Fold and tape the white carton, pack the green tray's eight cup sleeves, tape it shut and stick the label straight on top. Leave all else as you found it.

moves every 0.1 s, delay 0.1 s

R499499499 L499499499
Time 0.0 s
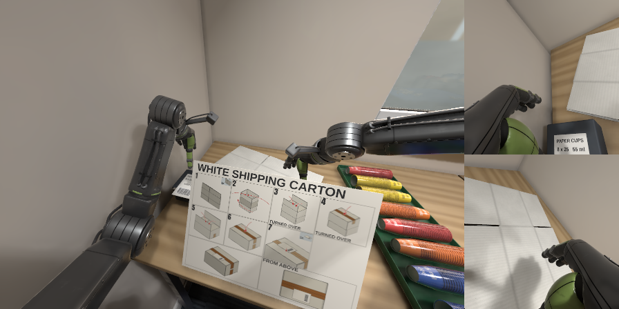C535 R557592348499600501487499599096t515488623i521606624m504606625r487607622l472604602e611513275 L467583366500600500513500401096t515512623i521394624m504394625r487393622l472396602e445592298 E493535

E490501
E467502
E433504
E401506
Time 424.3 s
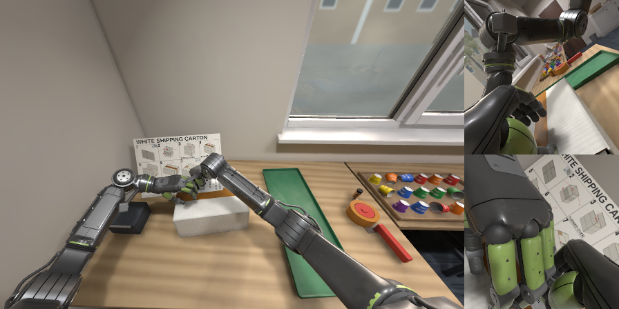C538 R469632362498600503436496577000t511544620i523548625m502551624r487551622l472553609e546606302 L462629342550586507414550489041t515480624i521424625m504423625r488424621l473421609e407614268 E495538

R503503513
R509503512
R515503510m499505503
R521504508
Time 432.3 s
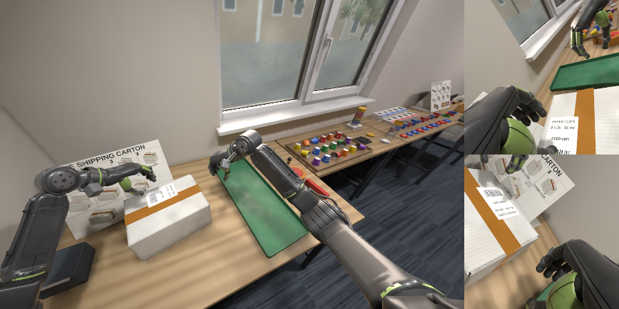C538 R493617363497600502416496555040t515520625i521574626m504574626r487575622l472577609e566601305 L427611344527595517458528413044t515483624i521424625m504423625r488424621l473421609e399614253 E495538

B494510446
B495508456
B496506467
B497504480
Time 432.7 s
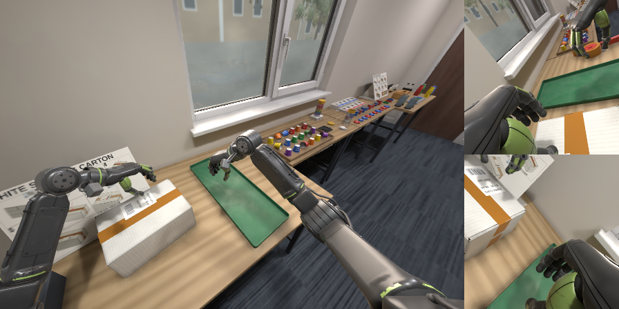C538 R493617363497600502416496555040t515520625i521574626m504574626r487575622l472577609e567602304 L427611344527595517458528413044t515483624i521424625m504423625r488424621l473421609e399614254 E495538

B499501492
hold
hold
hold
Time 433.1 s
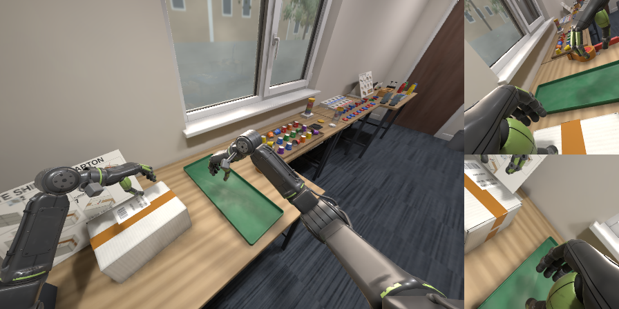C538 R493617363497600502416496555040t515520625i521574626m504574626r487575622l472577609e566601305 L427611344527595517458528413044t515483624i521424625m504423625r488424621l473421609e399614253 E495538

hold
hold
R502497495500498500500 L487498500498495505500
R504495492500495500500 L472497502495490509500
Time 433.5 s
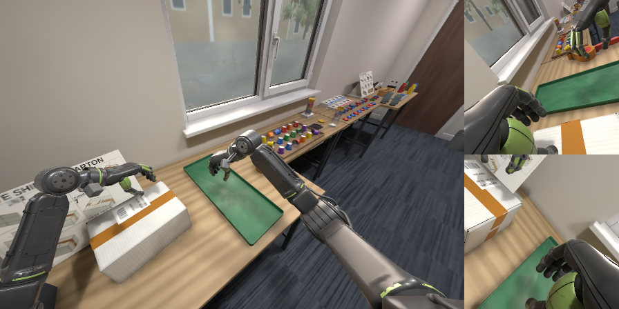C538 R493617362497600502416496555040t515520625i521574626m504574626r487575622l472577609e566601304 L427611343527595517458528413044t515483624i521424625m504423625r488424621l473421609e399614253 E495538

R505495491500494500500 L463497504494487512500
R505495491500495501500 L460499505494484513500
R505494490500495501500 L459499506495482513500
R505494489500494500500 L458498507495480513500
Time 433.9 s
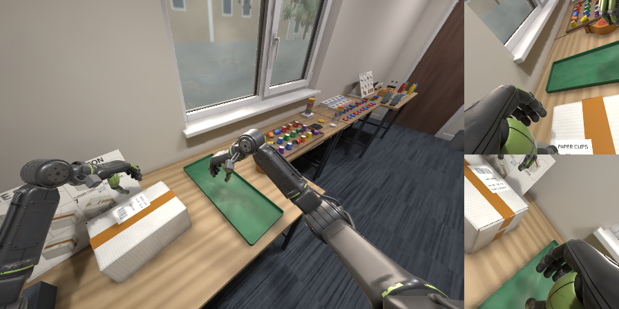C538 R494615359496600502412496547040t515520625i521574626m504574626r487575622l472577609e569602304 L409611345505599512476513404044t515483624i521424625m504423625r488424621l473421609e392606254 E495538

R505494489500493500500 L457495508496477511500
R505494490500494500500 L456491507497476509500
R505494490500494500500 L455486505498476506500
R504494490500494500500 L454481504499476503500
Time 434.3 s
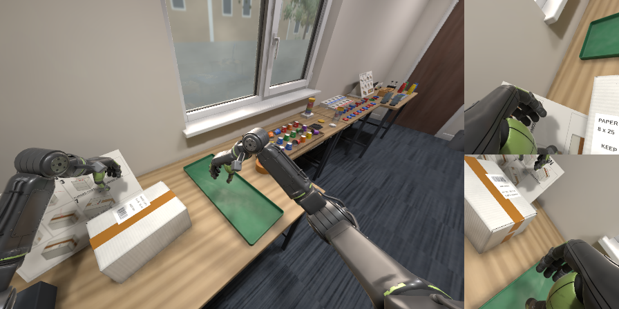C538 R496613355496600501408496540040t515520625i521574626m504574626r487575622l472577609e570602304 L391609348489599505504506400044t515483624i521424625m504423625r488424621l473421609e390602257 E495538

R504494490500495501500 L454477502500478500500
R504495491500495501500 L454475501500480498500
R504495491500495500500 L456475500500482496500
R504495492500495500500 L460476501500484495500
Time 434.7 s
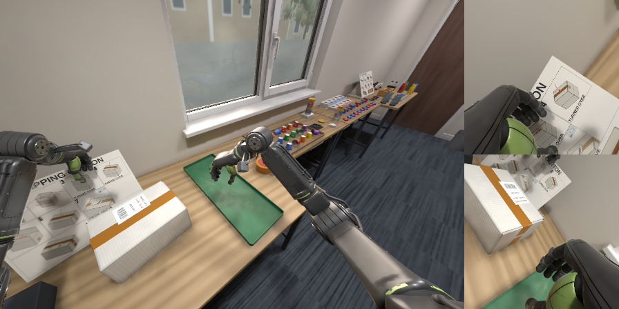C538 R497611351495600501405495531040t515520625i521574626m504574626r487575622l472577609e573602303 L367599349490599499541503409044t515483624i521424625m504423625r488424621l473421609e388592265 E495538

R504495492501496500500 L465478500500487494500
R504496492500496500500 L470481500500490495500
R504496492500496500500 L475484500500491496500
R503496494500496500500 L480487501500493496500
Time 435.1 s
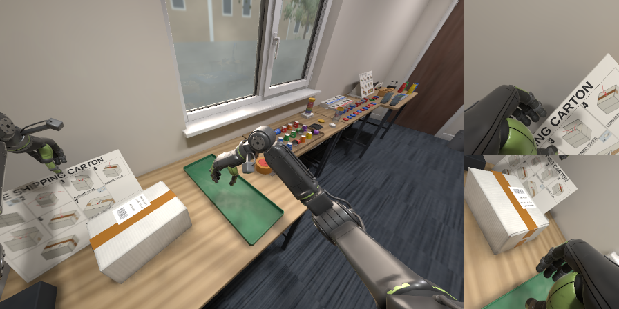C538 R499609347496600501403495525040t515520625i521574626m504574626r487575622l472577609e574601303 L352591350499600498557498418044t515483624i521424625m504423625r488424621l473421609e388582271 E495538

R502497496 L489492500500496498500
L497496499
hold
hold
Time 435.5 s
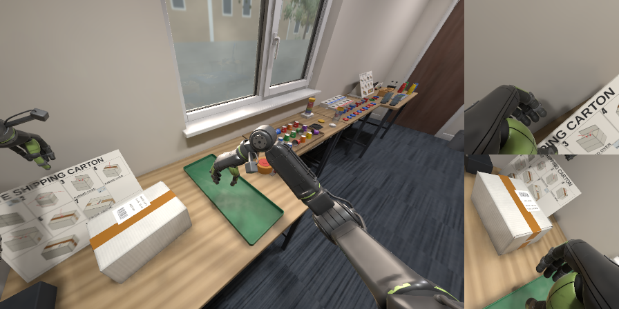C538 R499608346496600501403495522040t515520625i521574626m504574626r487575622l472577609e574601303 L347588350502600497562496421044t515483624i521424625m504423625r488424621l473421609e388578273 E495538

hold
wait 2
L503498498
hold
hold
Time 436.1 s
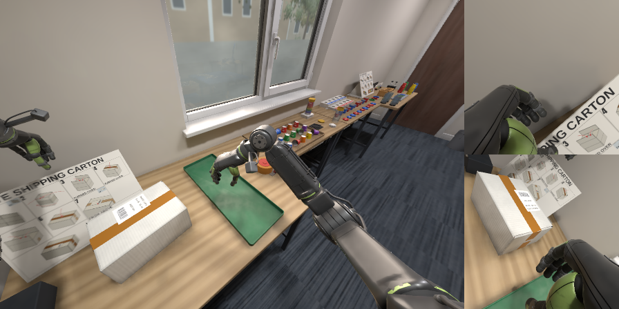C538 R499608346496600501403496522040t515520625i521574626m504574626r487575622l472577609e574601303 L348588350502600497561497421044t515483624i521424625m504423625r488424621l473421609e388579272 E495538

hold
hold
Le493492494
Le489488489
Le490488489
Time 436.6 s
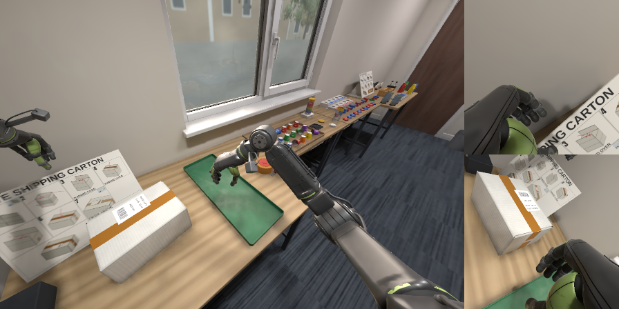C538 R499608346496600501403496522040t515520625i521574626m504574626r487575622l472577609e574601303 L348588350502600497562497421044t515483624i521424625m504423625r488424621l473421609e385576269 E495538

Le491487490
Le491485490
Le492484492
Le494486493
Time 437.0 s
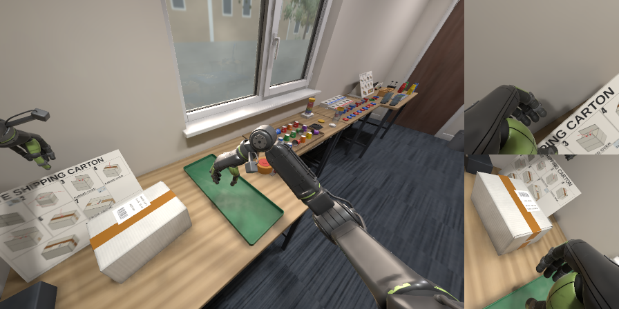C538 R499608346496600501403496522040t515520625i521574626m504574626r487575622l472577609e574601303 L348588350502600497562497421044t515483624i521424625m504423625r488424621l473421609e381570265 E495538

Le495487494
Le496488494
Le496486496
Le497486496
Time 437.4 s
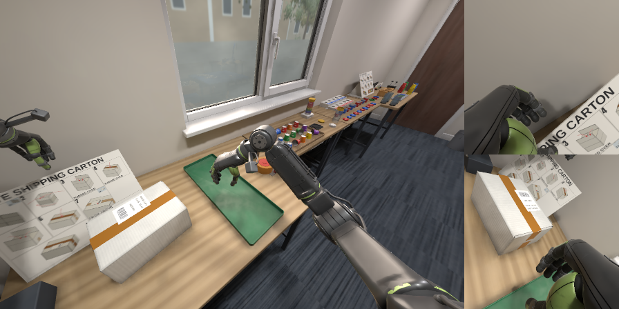C538 R499608346496600501403496522040t515520625i521574626m504574626r487575622l472577609e574601303 L348588350502600497561497421044t515483624i521424625m504423625r488424621l473421609e379566262 E495538

Re500499500 Le498487497
Re501499500 Le499487498
Re499499501 Le499490499
hold
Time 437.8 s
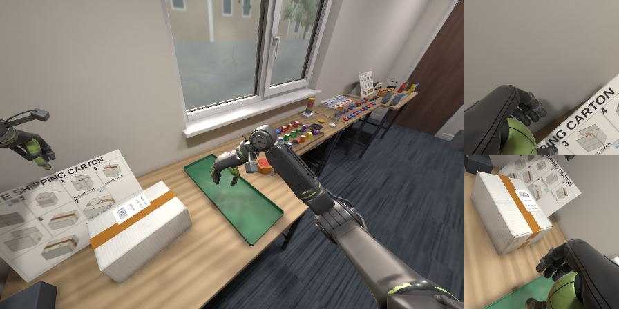C538 R499608346496600501403496522040t515520625i521574626m504574626r487575622l472577609e575601303 L348588350502600497562497421044t515483624i521424625m504423625r488424621l473421609e378559259 E495538

L502499499
hold
hold
hold
E507501
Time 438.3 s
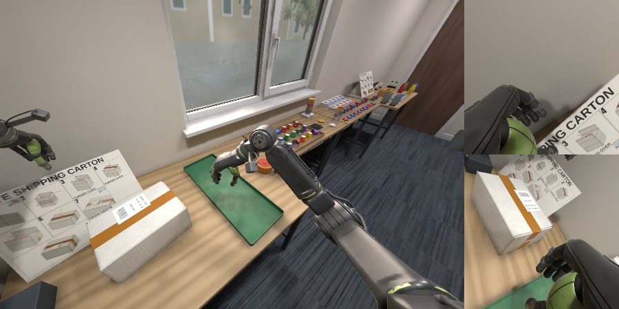C538 R499608346496600501403496522040t515520625i521574626m504574626r487575622l472577609e575601303 L348589350502600498561497421044t515483624i521424625m504423625r488424621l473421609e378559259 E495538

E528505
E560511
E593518
E618523
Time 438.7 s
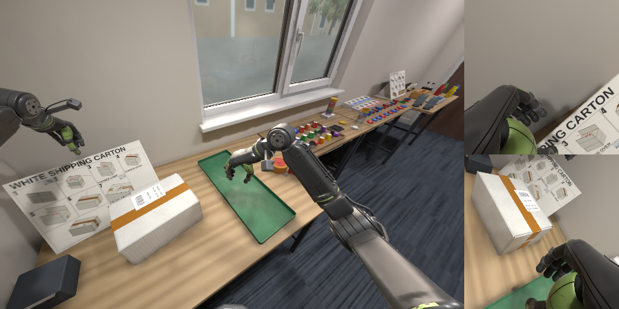C541 R524607345496600502409496542040t515520625i521574626m504574626r487575622l472577609e589600288 L377588380502600497544497410044t515483624i521424625m504423625r488424621l473421609e387558285 E507540

E629525
E624524
E604519
E570513
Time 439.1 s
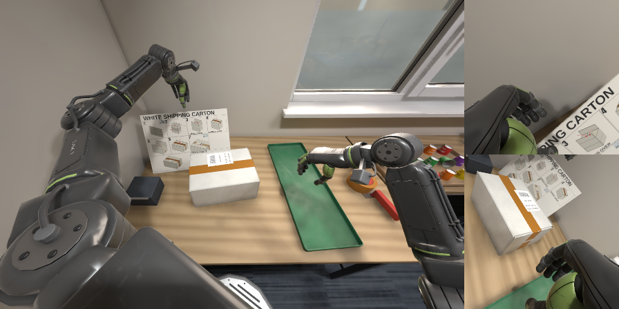C546 R575606324497600504439496579040t515520625i521574626m504574626r487575622l472577609e606598243 L462586423500600497497497400044t515483624i521424625m504423625r488424621l473421609e426556334 E535545

hold
hold
hold
hold
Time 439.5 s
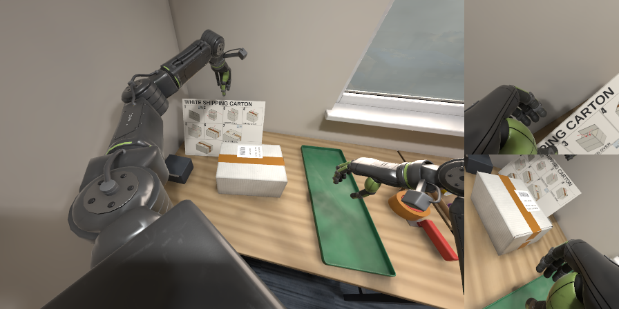C548 R591605310498600504454496589040t515520625i521574626m504574626r487575622l472577609e607598224 L497585428499600497479497402044t515483624i521424625m504423625r488424621l473421609e447555347 E545547

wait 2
L499498498
L495496499500499500500
L492497500499499500500
L495507507494499501500
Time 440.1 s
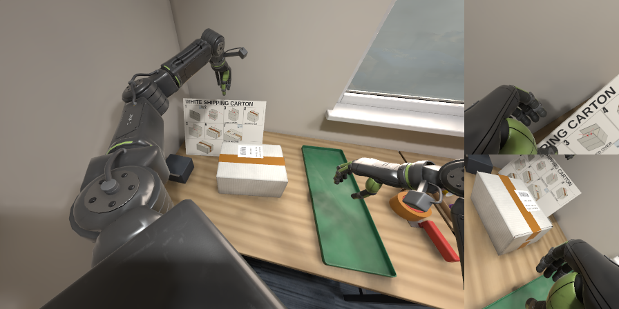C548 R591605310498600504455496589040t515520625i521574626m504574626r487575622l472577609e607598224 L496585429500600496480496402044t515483624i521424625m504423625r488424621l473421609e446555347 E545547

L500520514489499502500t500499500i500501500m500501500r500501500l500501500
L503527508490500503500t500496500i500502500
L501527496494500502500t500499500i500501500
L498521490t501493499i500503500m500502500r500503500l500504500
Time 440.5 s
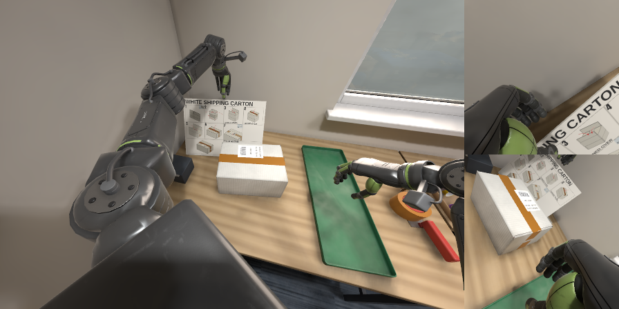C548 R591605310498600504455496589040t515520625i521574626m504574626r487575622l472577609e606598224 L495596431496598482481482404041t515480624i521425625m504424625r488424621l473422609e457556349 E545547

L497513489t500499500i500501500m500501500l500503500
L498507492501500500500t500496500i500504500m500505500r500504500l500505500
L500503495t500497500i500504500m500505500r500504500l500505500
L501501497t500497500i500504500m500505500r500504500
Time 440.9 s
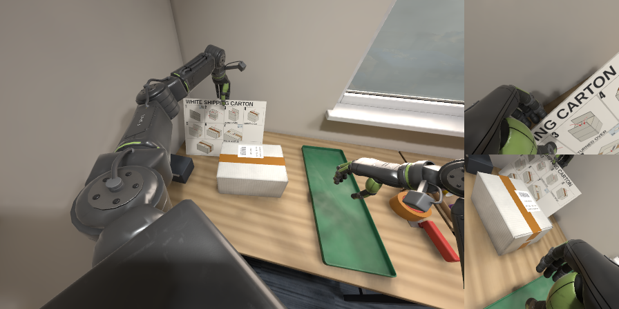C548 R591605310498600504454496589040t515520625i521574626m504574626r487575622l472577609e607598224 L495600429497598483481482403035t515477624i521428625m504428625r488428621l473426609e453559349 E545547

Lt500492498i500504499m500502499
Lt500501500i500501500m500501500r500501500
Lt500495499i500503500m500502500r500505500l500505500
Lt500503501i500499501m500500501r500502500l500502500
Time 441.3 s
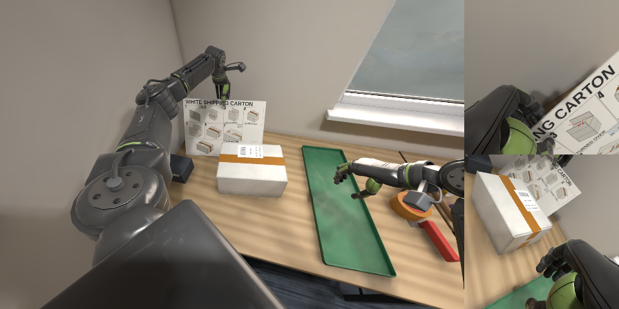C548 R591605310498600504455496589040t515520625i521574626m504574626r487575622l472577609e607598224 L495601429496598483481482403027t515473623i521432625m504431625r488431621l473429609e452559349 E545547

Lt500498501i500503500m500505500r500504500l500505500
Lt500498501i500504500m500505500r500504500l500505500
Li500505500m500506500
Lt500495500i500504500m500505500r500504500l500505500
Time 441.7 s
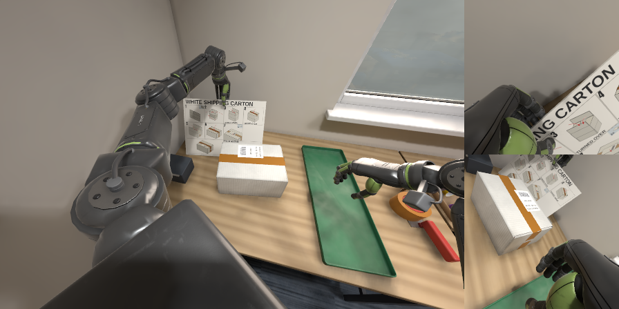C548 R591605310498600504455496589040t515520625i521574626m504574626r487575622l472577609e607598224 L495600429496598483481482403021t515471624i521436625m504436625r488437621l473436609e452559349 E545547

Lt500495500i500504500m500505500r500504500l500505500
Lt500495500i500503500m500505500r500504500l500505500
Lt500495500i500499500m500506500r500504500l500505500
Lt499495500m500503500r500504500l500505500
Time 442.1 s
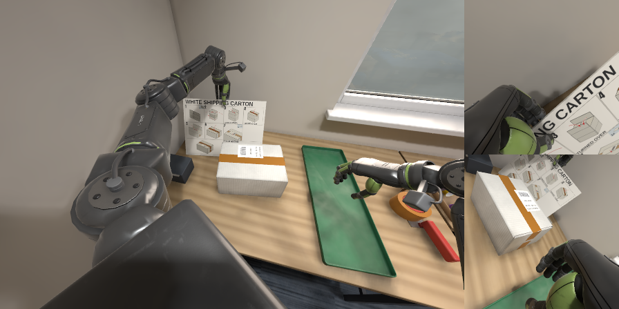C548 R591605310498600504455496589040t515520625i521574626m504574626r487575622l472577609e607598224 L495600429496598483481482403011t516466624i521439625m504441626r488441621l473442609e452559348 E545547

Lt499495500i500498500m500500499r500504500l500505500
Lt500495500r500504500
Lt500495500r500505500l500499500
Lt501487495i500507498m500505499r500501500
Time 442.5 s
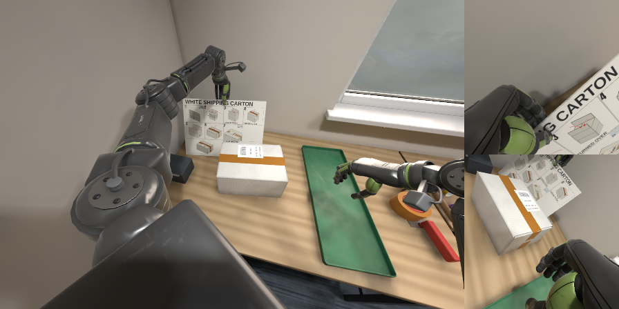C548 R591605310498600504455496589040t515520625i521574626m504574626r487575622l472577609e607598224 L495600429496598483481482404006t515460625i521437625m504442625r488446622l472446610e452559349 E545547

Lt503474487i499515495m501509497r500503498
Lt505465479i499520492m501512495l500500499
Lt505469481i499516493m501512494r501508496l500502499
Lt504470482i500517493m500513494
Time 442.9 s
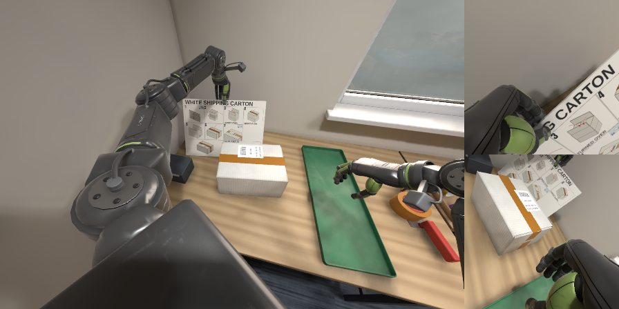C548 R591605310498600504455496589040t515520625i521574626m504574626r487575622l472577609e607598224 L495601429496598482480482404000t515454623i520442624m505444625r487445622l472445609e452559348 E545547

hold
Lr501507497l501501500
L500498498
L500496496
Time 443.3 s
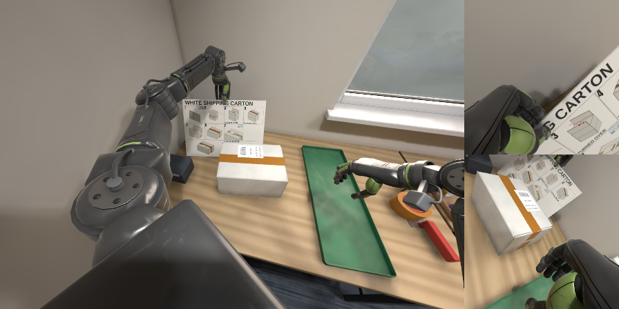C548 R591605310498600504455496589040t515520625i521574626m504574626r487575622l472577609e607598224 L495601429497598483480482404000t516455623i521442624m503445625r487446622l473446609e452559348 E545547

L499492488500500500500
L498486481499500500500
L498482476498500501500
L498479475e486492497
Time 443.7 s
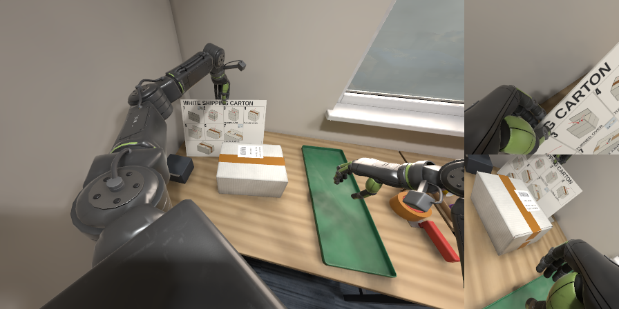C548 R591605310498600504455496589040t515520625i521574626m504574626r487575622l472577609e607598224 L495597423496598481480481404000t516455623i521442624m503445625r487447621l473446609e448559347 E545547

L498476478
L499472483501499500500
L500464490502500499500t502470483m502511494r500502500
L500457495502500499500
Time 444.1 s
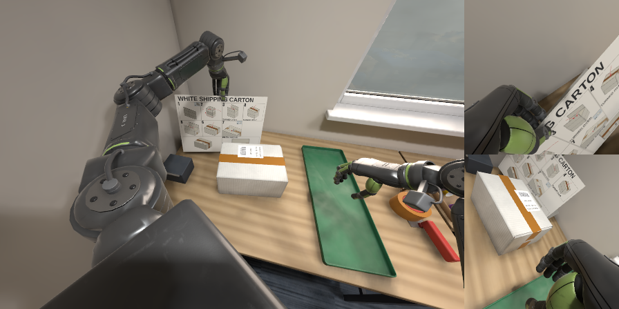C548 R592605310498600504455496589040t515520625i521574626m504574626r487575622l472577609e607598224 L494587415496598482481482404000t517455623i521442624m503446625r488450620l473446609e442556345 E545547

L500450495503500499500
L500447492504500500500t501470483r500499500
L500447489505500499500
L499453487505500499500
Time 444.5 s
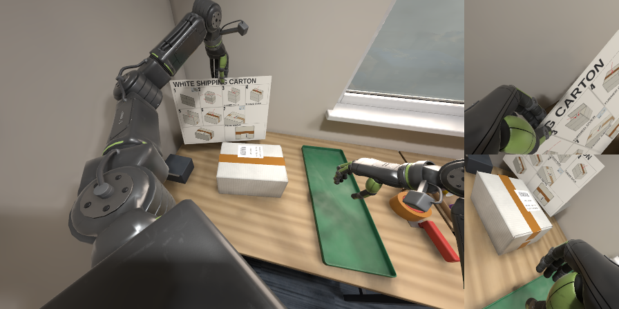C548 R591605310498600504455496589040t515520625i521574626m504574626r487575622l472577609e607598224 L494563413498599488481488403000t517455623i522442624m505446625r487448621l473446609e444549346 E545547

L499465487504500500500t500470483r501502499e500488498
L499479489r501504499
L499490493
L501496497
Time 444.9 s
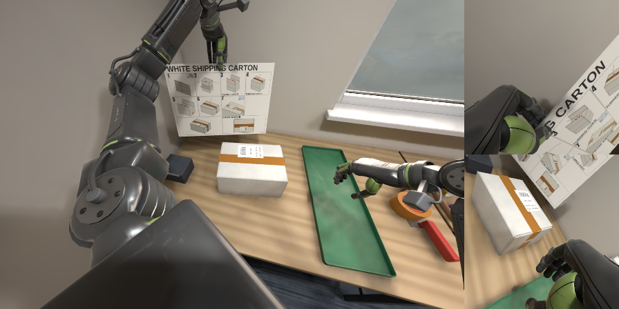C548 R591605310498600504455496589040t515520625i521574626m504574626r487575622l472577609e607598225 L493553409498600492481492402000t517455623i522442624m505446625r488449621l473446609e444546346 E545547

Lt500471483m500511493r500500499
hold
L504497495500501500500
L517497486500503500500t499471483r500503499
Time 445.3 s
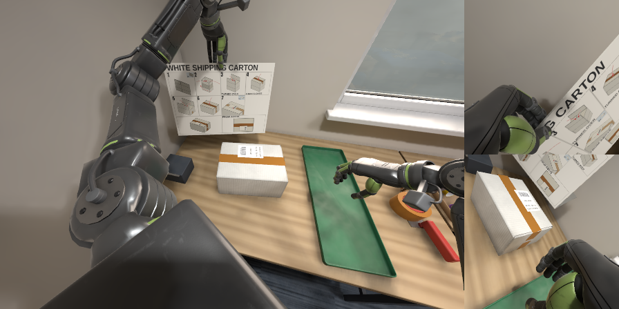C548 R591605310498600504454496589040t515520625i521574626m504574626r487575622l472577609e607598224 L494553409498600492481492402000t517455623i522442624m505446624r488449620l473446609e444545345 E545547

L530497478500505500500
L535497475500506500500
L535497475500506500500
L533497475500505500500
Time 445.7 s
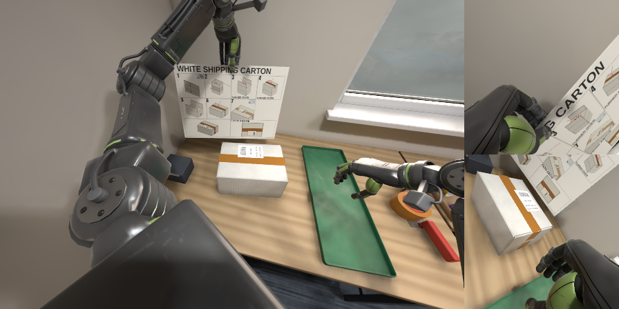C548 R591605310498600504455496589040t515520625i521574626m504574626r487575622l472577609e607598224 L509553400497600492472492404000t517455623i522442624m505446624r487449621l473446609e449546347 E545547

L533496475500505500500t499471484i498518492r501501499
L533496476500506500500
L533497476499506500500e517495502
L534497475499505500500
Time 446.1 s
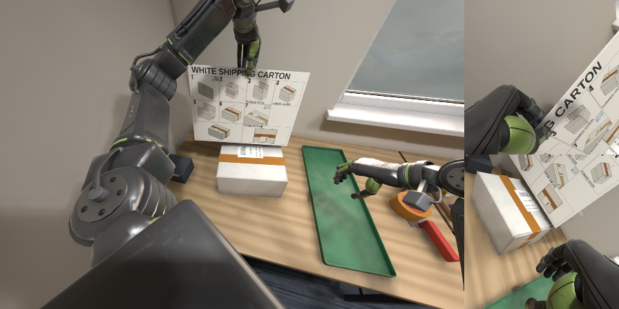C548 R591605310498600504455496589040t515520625i521574626m504574626r487575622l472577609e607598224 L523552390497600492464491407000t517455623i519441624m505446624r488450620l473446609e456544349 E545547

L534496475500505500500
L534496475500506500500t498472484
L534497476500506499500
L533497476500505499500
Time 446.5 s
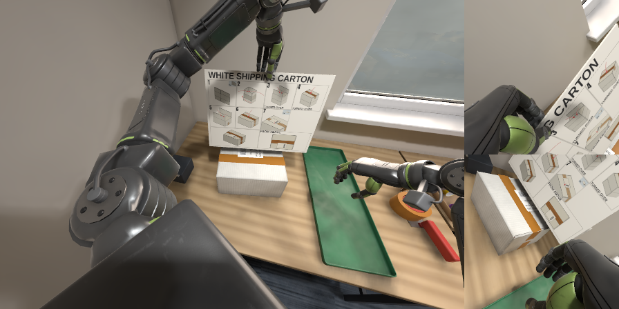C548 R591605310498600504455496589040t515520625i521574626m504574626r487575622l472577609e607597225 L538552380496600492456491410000t516455623i519441624m505446624r488450620l473446609e466543349 E545547

L534497475500505500500
L534496475501506500500
L529497479501505500500
L516497488500503500500t497473485r500502499
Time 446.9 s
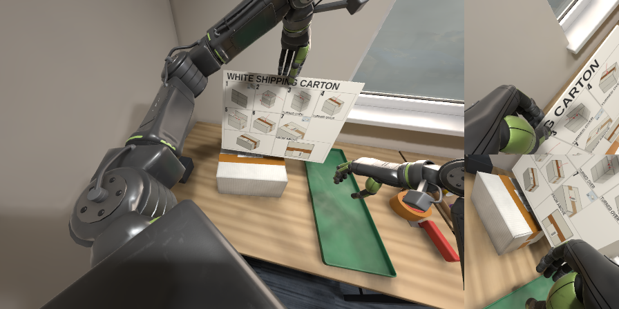C548 R591605310498600504455496589040t515520625i521574626m504574626r487575622l472577609e607597225 L551551371496600493450492414000t516455623i519441624m505446624r488450620l473446609e475541349 E545547

L504498495
hold
L498498499
hold
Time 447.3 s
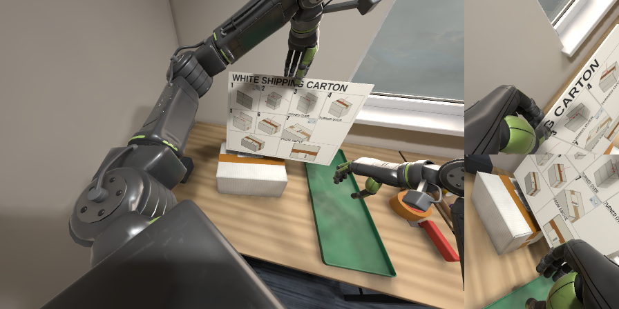C548 R591605310498600504454496589040t515520625i521574626m504574626r487575622l472577609e607597225 L554551369496600492449491415000t516455623i519441624m505446624r488450620l473446609e478541349 E545547

hold
B497499501
B489495505
B479491510
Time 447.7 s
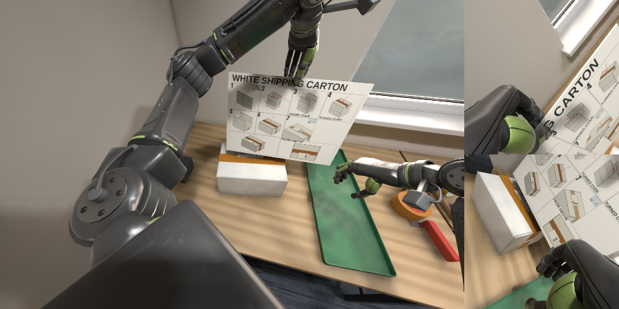C548 R591605310498600504455496589040t515520625i521574626m504574626r487575622l472577609e606597223 L554552369495600492449491415000t516455623i519442624m505446624r488450620l473446609e477541347 E545547

B469487514
Lt496473485 B460483517
B453479520
B448477522
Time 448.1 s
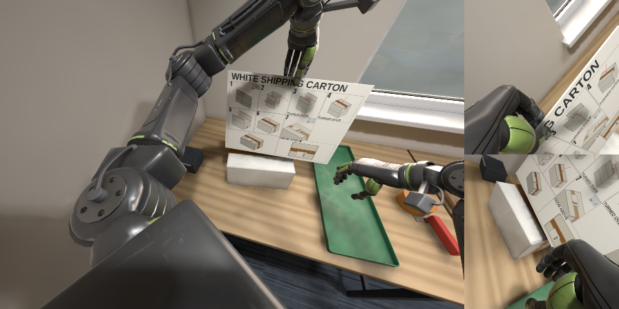C548 R590604309498600504454496589040t515520625i521574626m504574626r487575622l472577609e608598225 L553551368496600492449491415000t516455623i519442624m505446624r488450620l473446609e479541351 E545547

B444475524
B441474526
R500499499 B440473527
B441474526
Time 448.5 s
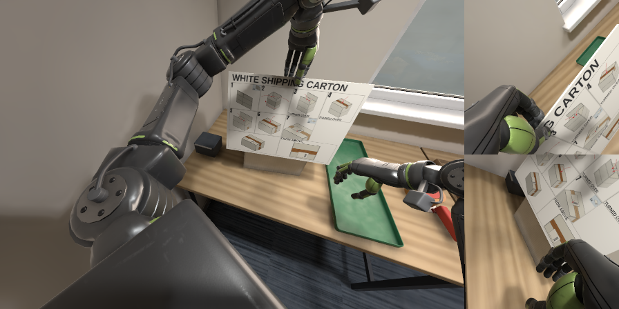C548 R591605310498600504455496589040t515520625i521574626m504574626r487575622l472577609e607597224 L554551369496600492449491415000t516455623i519442624m505446624r488450620l473446609e478541349 E545547

Lt495474485i501519492r500502499 B443475525
B448477523
B453479521
B461483517
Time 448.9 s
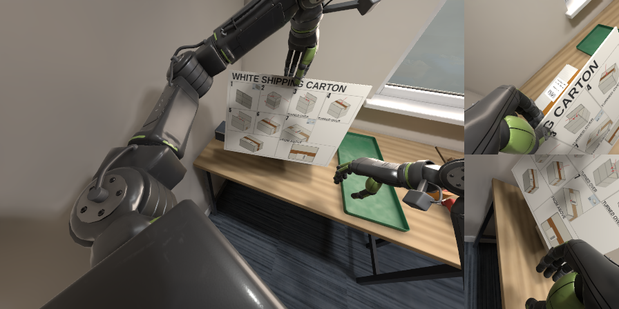C548 R592604311498600504455495589040t515520625i521574626m504574626r487575622l472577609e607597226 L554551370496600493449491415000t515455623i518442624m505446624r488451619l473446609e479541350 E545547

B469487513
B478491509
Lt496473485i502519491m500511494 B488495505
hold
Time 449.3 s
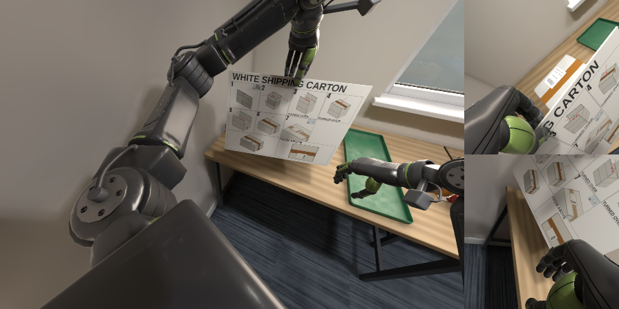C548 R592604311498600504455495589040t515520625i521574626m504574626r487575622l472577609e607597226 L554551370496600493449492415000t515455623i517442624m505446624r488451619l473446609e479541350 E545547

hold
L503508504497502502500i504520490 B500500500
L504517505495504504500
L504523504494505504500
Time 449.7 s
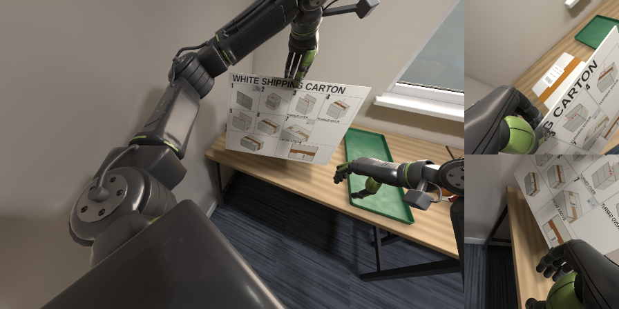C548 R591605310498600504455496589040t515520625i521574626m504574626r487575622l472577609e606597224 L555556371492599488446486417000t514456623i516443623m504446624r488451619l473446609e479543348 E545547

L504526506493504504500
L505531509493504505500
L506532509493505506500
L505531507494504505500
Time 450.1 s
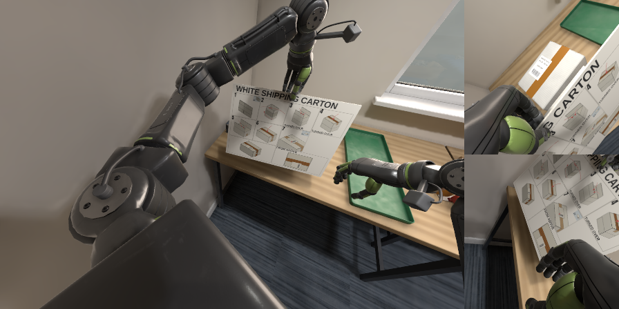C548 R591605310498600504455496589040t515520625i521574626m504574626r487575622l472577609e607598225 L557567375485597480443475422000t514456623i516443623m504446624r488450619l473446609e482547349 E545547

L504527505495503504500i503519492
L502522503497502503500
L501515502498502502500
L500508501
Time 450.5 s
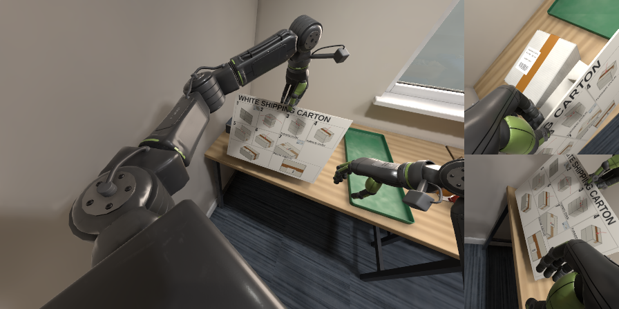C548 R591605310498600504454495589040t515520625i521574626m504574626r487575622l472577609e607597224 L558580377478594473441465427000t514456623i516443623m504446624r488450619l473446609e486553349 E545547

hold
L500498498
hold
L500498498
